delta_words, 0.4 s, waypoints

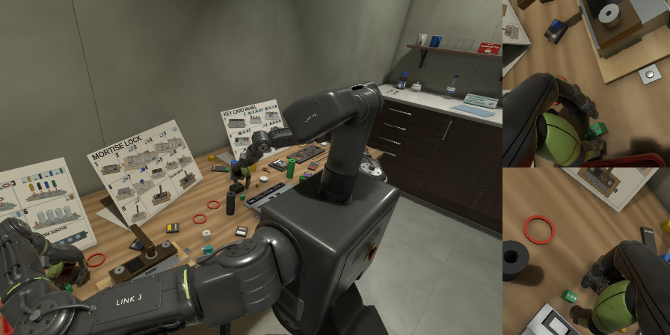R 5 625 933, 18 98 -12, -83 21 52, 14, tips 15 26 125, 15 66 125, 6 43 74, -10 40 66, -21 39 59. L -457 675 484, -11 98 -17, -55 -20 -81, 26, tips 15 -26 124, 24 -68 125, 6 -67 125, -10 -40 66, -21 -39 60. Base. Camera 703, 3 50 87, 100 -7 0

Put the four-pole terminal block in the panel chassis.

R right 0t500500500i500500500m500500499r500500500l500500499 L left 1 down 12 close 1t500500500i500500500m500500500r500500500l500500500 B500500500
